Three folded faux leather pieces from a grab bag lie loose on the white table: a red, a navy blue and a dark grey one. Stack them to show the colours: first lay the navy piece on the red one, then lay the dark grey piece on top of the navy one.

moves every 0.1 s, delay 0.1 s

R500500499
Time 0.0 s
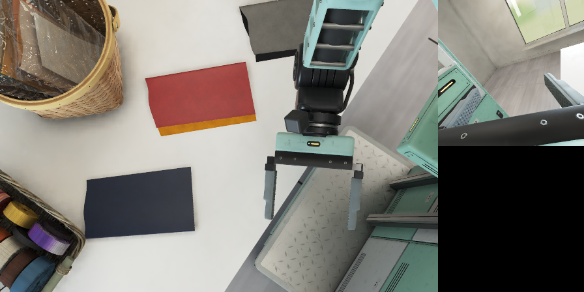C580 R531658248492514401405528512110e541565314

R496500499501502499500
R490500500503504498500
R482501500506507496500
R474503500509510495493
R468504500511512493500
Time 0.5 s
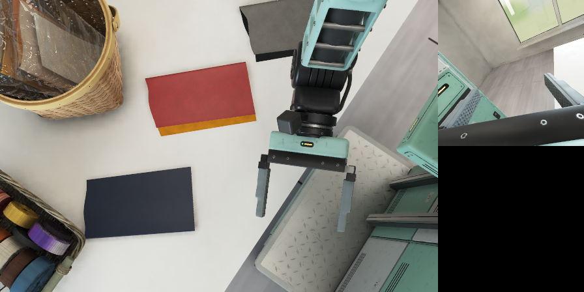C580 R527659249486519403407531519103e543564312

R464505501513514492487
R462506502513515492500
R462507502514515492486
R462508503513515492500
R462508503514515492487
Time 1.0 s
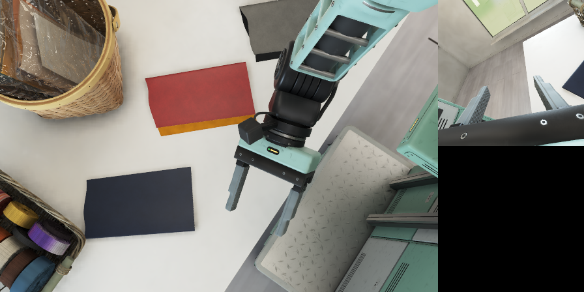C580 R509662249470541414418535545076e549556303

R462509503513516492500
R463509503514516492487
R464510503513515492500
R464510504514515492496
R465512504513515492500
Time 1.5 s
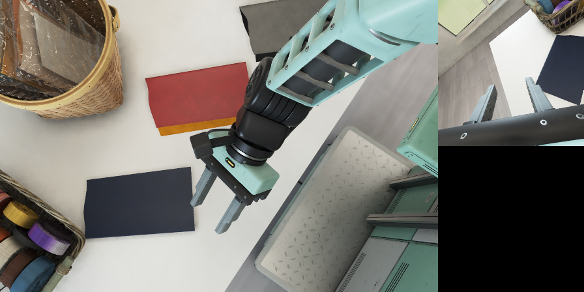C580 R490667251457564436440532573046e551552293

R466513504514515492500
R466515504514515492500
R466515504514515492500
R471514504512514493500
R478512503510511494500
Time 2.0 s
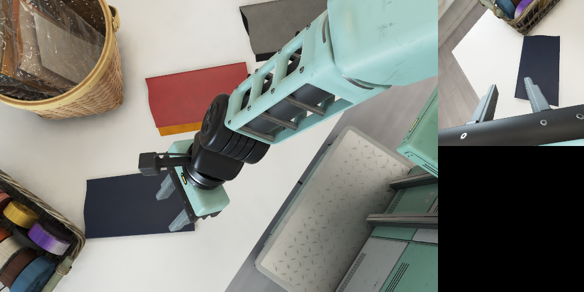C580 R475673253454580460461522589046e548554288

R484510502507509495500e488509497
R485509502507508496500e489507485
R484511502507508496500e491507462
R483514502508509495500e491510442
R483516503509510495500e492516433
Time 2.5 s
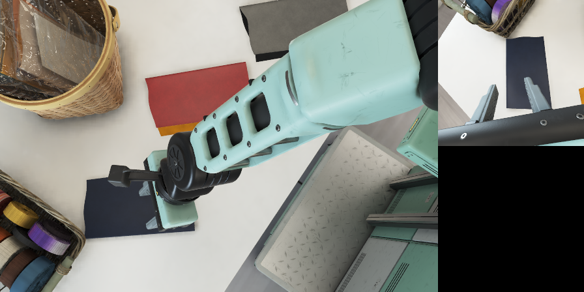C580 R467679255456587477475513596046e542558281

R483519503510511494500e492522430
R483522504510512494500e492532426
R484524503508510495500
R487523501505505498500
R491517501
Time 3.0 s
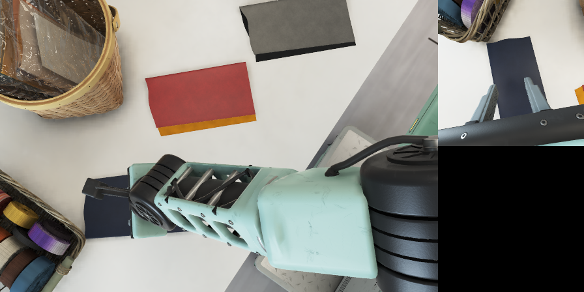C580 R459689256462593496492501600046e538570250

R496510500
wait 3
R501499500
hold
R501498500
hold
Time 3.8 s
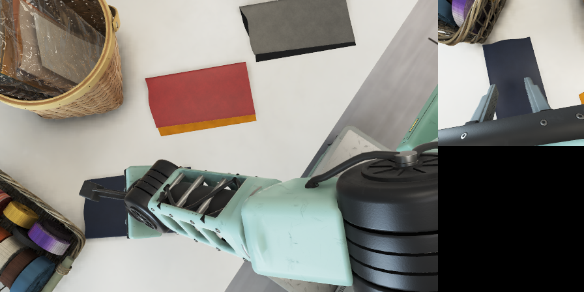C580 R457693256462593497492500600046e535574248

hold
hold
R501508500
R500518500
R500525500
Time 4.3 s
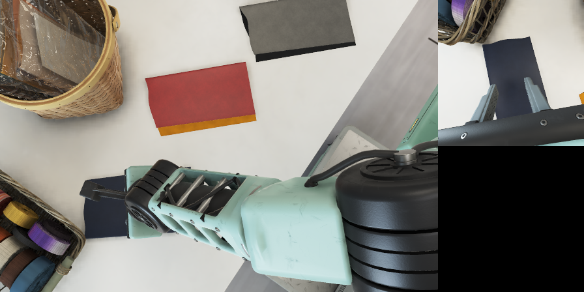C580 R457695256462593497492500600046e533575249

R499524500
R500522500
R500519500
R501515499
R501511499
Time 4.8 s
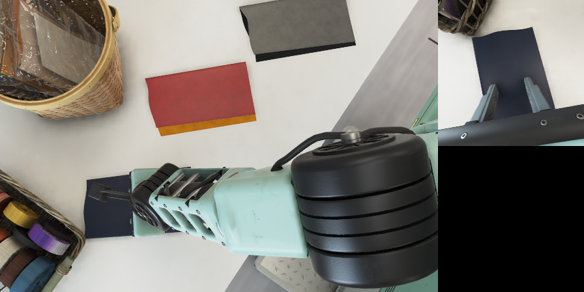C580 R457705256462593497492500600046e527580253

hold
R501503500
hold
hold
R501502500500500500490
R501502500500500500490
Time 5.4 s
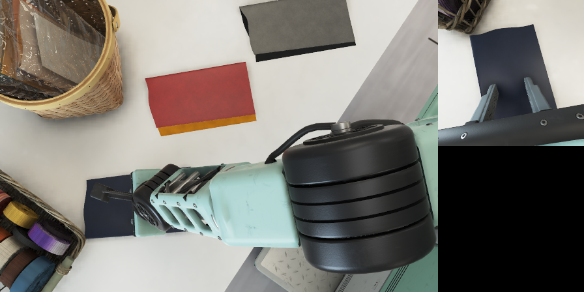C580 R456706256462592497492500600046e526581255

R501502500500500500490
hold
hold
R501502500500500499490
R501502500500500499490
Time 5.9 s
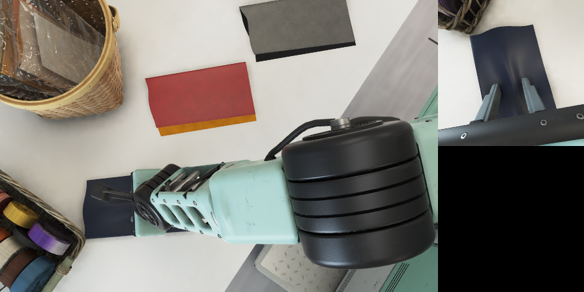C580 R456706256462592497492500600038e526581256

R501503500500500500490
R501502500
R501502499500500500490
R501502499500500499490
R501502499500500499490
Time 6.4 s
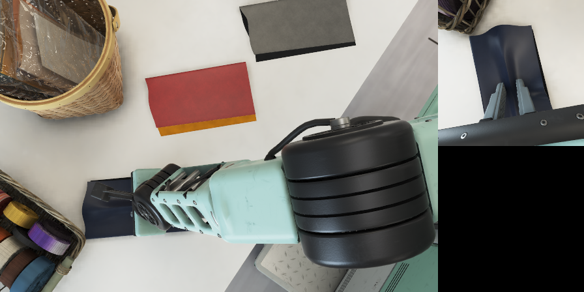C580 R456706256462592497492500600020e526581256

R501502499500500500490
R501502500500500500495
R501502500500500500495
R501502500500500500495
R501502500500500500495
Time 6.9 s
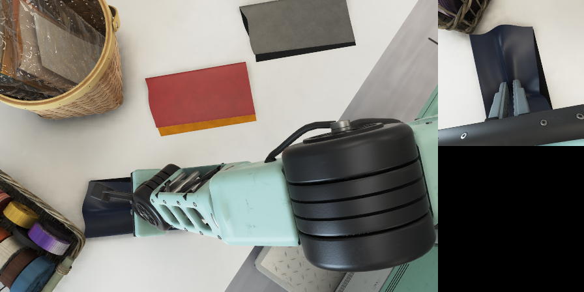C580 R456706256462592497492500600003e526581256

hold
hold
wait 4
R501494500
R501485501
R501472503
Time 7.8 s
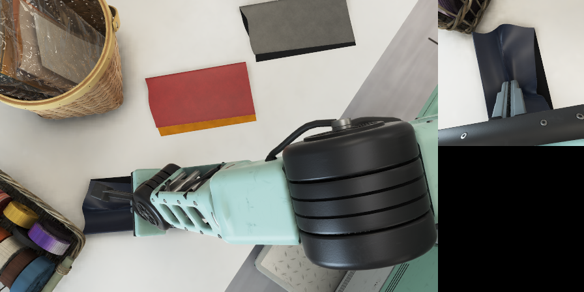C580 R457705256462592497492500600003e526581256

R502463506
R504454512
R505449517
R507446523
R509449525
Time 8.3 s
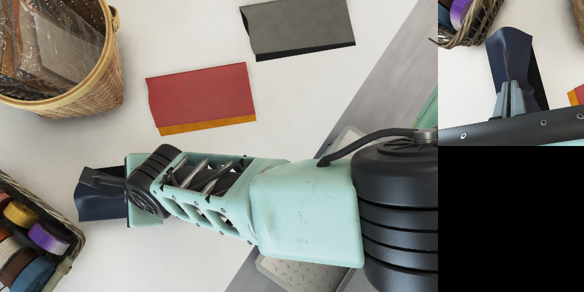C580 R458686261462592497492500600003e536571251

R515457533501499499500
R521468540501498499500
R526482546500497499500
R529492549500496499500
R530498550500496499500
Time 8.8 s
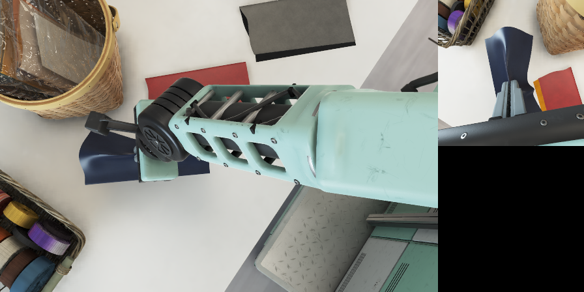C580 R466670279463593496489500599003e547558260

R531500550500496499500
R530500549500496499500
R530501548
R528500545500498499500
R525500540
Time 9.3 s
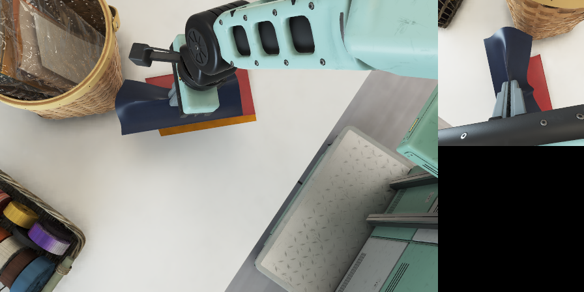C580 R480671302464593494484500599003e551552278

R520500532
R515500524
R509500513
hold
hold
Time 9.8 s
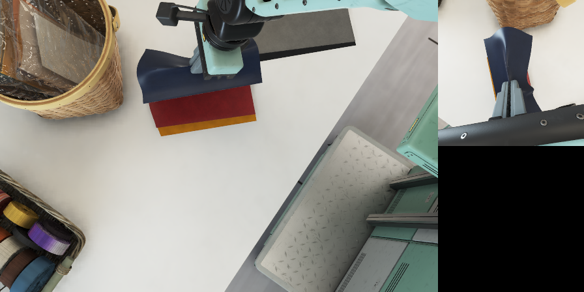C580 R488671315465593493483501599003e553551286

hold
hold
R500499499
hold
hold
R500500499
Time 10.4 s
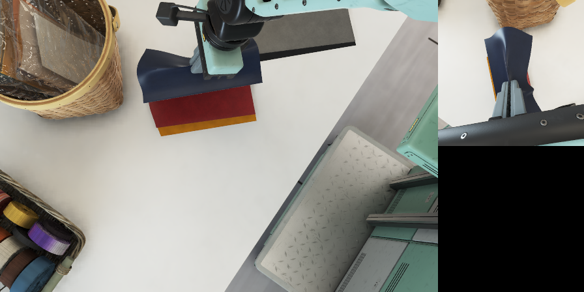C580 R488671314465593493483501599003e553551286

hold
R500499499
hold
hold
hold
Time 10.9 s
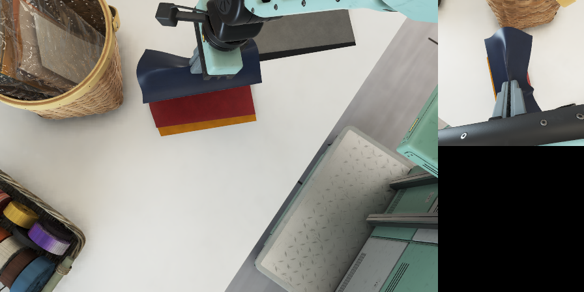C580 R487671314465593493483501599003e553551286

hold
hold
R501509495
R502520490
R503533484500499500500
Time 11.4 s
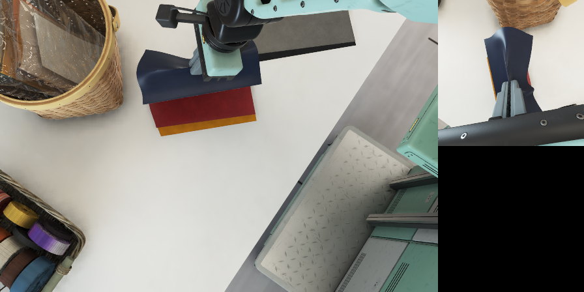C580 R488673313465593493483501599003e553551286

R503539483e478515513
R504544483e475519517
R503543485e472522514
R503541488
R502536492
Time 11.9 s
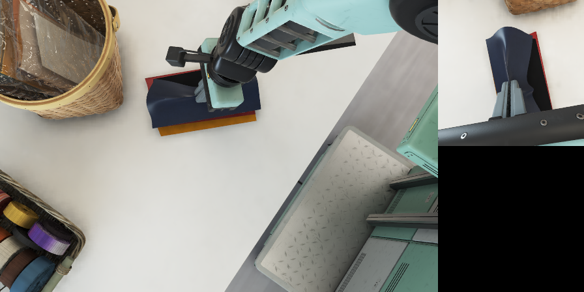C580 R489694306465593493482501598003e539561293

R501530495
R501524497
R501518498
R501514500501500500514
R500508503
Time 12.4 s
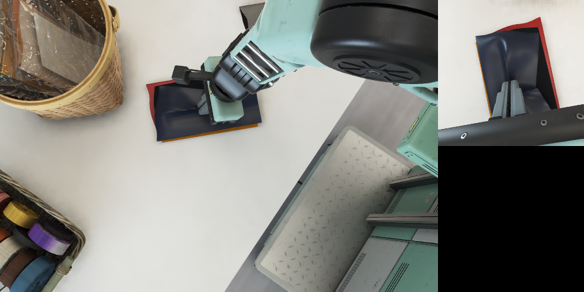C580 R489705305465593493482501598003e531569289

R499504506500500500529
R499502509
R498501510500500500540
R499502508500500500517
R498502509
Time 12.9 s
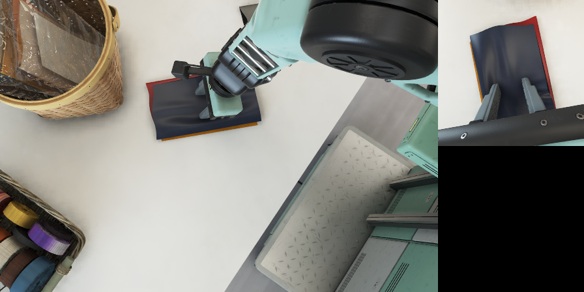C580 R488706308464593493482500598045e529571291

R499501506
hold
hold
hold
R501492501
R503481503
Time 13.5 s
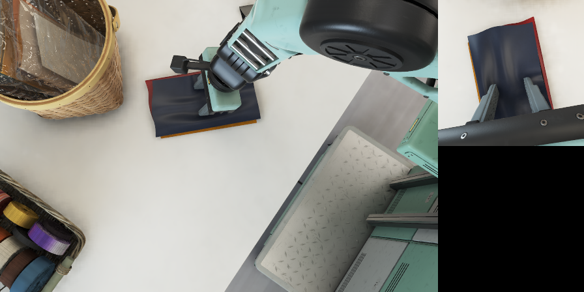C580 R488706310464593493482500598045e529571293

R508467507
R515461512
R526462521
R536468529500500499500
R543479535500500498500
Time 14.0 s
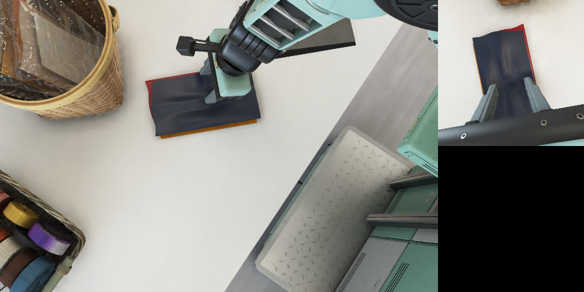C580 R493693314464593494482500598046e542560298

R546487537500500498500
R547495538501500497500
R547500538
R547504539500500497500e508502521
R547508539500500498500e505505525
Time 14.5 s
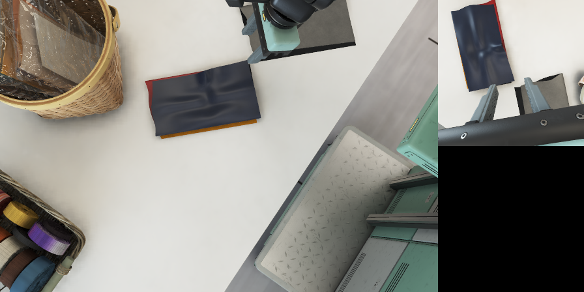C580 R514687332467594494482500598046e553554306

R544510535
R540513532
R531513525
R523512518
R513507509
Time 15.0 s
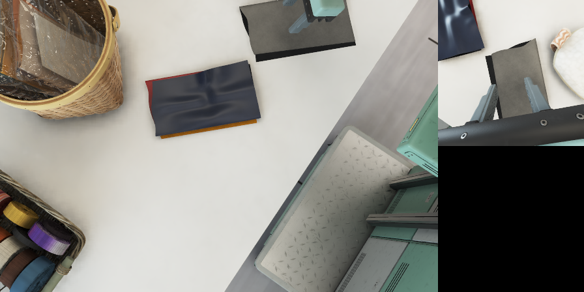C580 R534692349469595494482500598046e555558320

hold
R500500500
hold
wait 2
R502510500
R504521501
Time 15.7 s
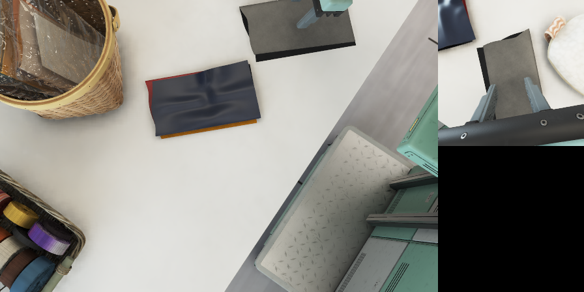C580 R536694351469595494482500598046e555559322

R504528501
R502525501
R501521500
R501516500
R500509499
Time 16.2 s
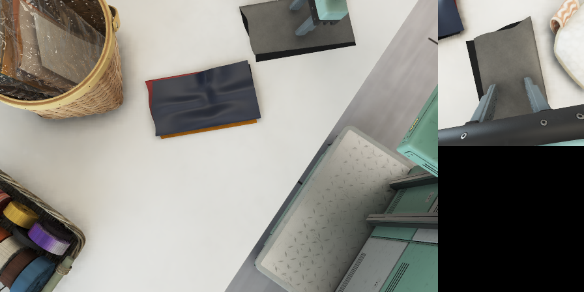C580 R537705351469595494482500598046e550567330

hold
R500502499500500500490
hold
hold
hold
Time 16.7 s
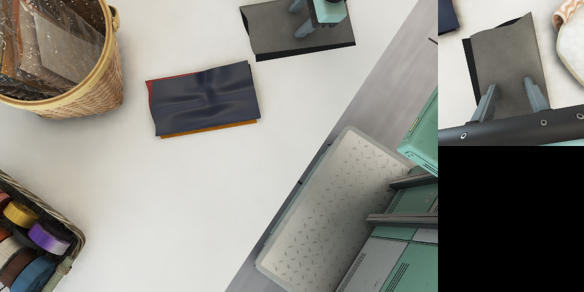C580 R538707351469595494482500598046e549569331

R500502498500500499490
hold
R500503498500500500490
R500502498
R500502498500500500490
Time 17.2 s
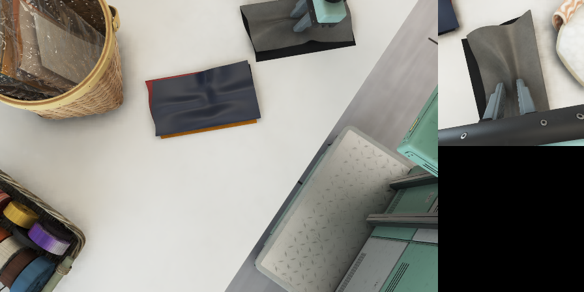C580 R537707351469595495482500598021e549569331

hold
R500503499500500500494
R500502499500500500494
hold
hold
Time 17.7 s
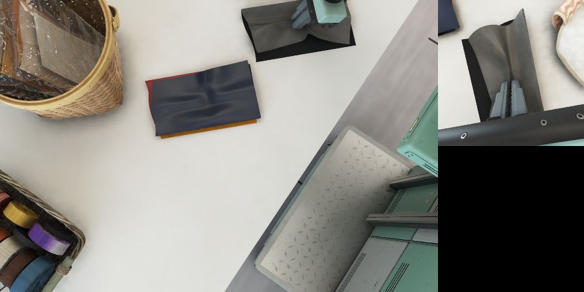C580 R537707351469595495483500598005e549569331

R500493498
R500484498
R501469496500500500495e515475479
R502458493
R502448487
R503443483
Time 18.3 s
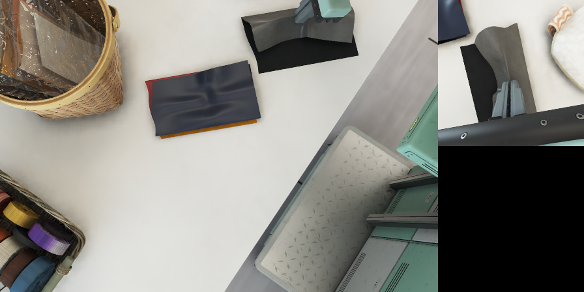C580 R538697350469595495482500598002e554561324

R502441480
R500442477
R488451472
R475461467
R461477463
